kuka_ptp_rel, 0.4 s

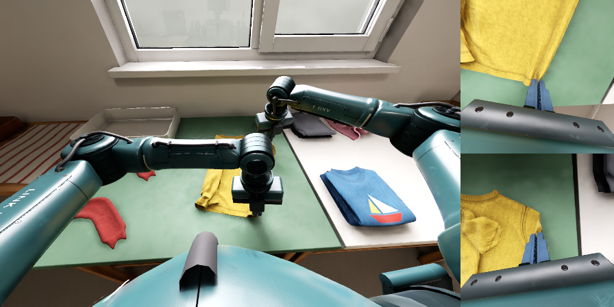R joints 87 41 -86 90 -107 86 -131, 559 -225 72, 25 -9 -97, 0 -100 9, 3. L joints 80 0 -88 103 81 -87 88, 301 -112 34, -4 -12 -99, -25 -96 13, 3. Torso joints 281. Base. Head -8 43. Camera 111 -12 434, 73 -10 -68, -14 -99 0

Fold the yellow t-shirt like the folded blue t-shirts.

R: PTP_REL {A1 3.87, A2 -8.98, A3 -1.48, A4 -2.50, A5 -3.65, A6 6.21, A7 7.57}
R: GRIP(3.9)
L: PTP_REL {A1 -2.06, A2 7.34, A3 2.94, A4 5.69, A5 -0.16, A6 4.22, A7 -2.28}
L: GRIP(4.2)
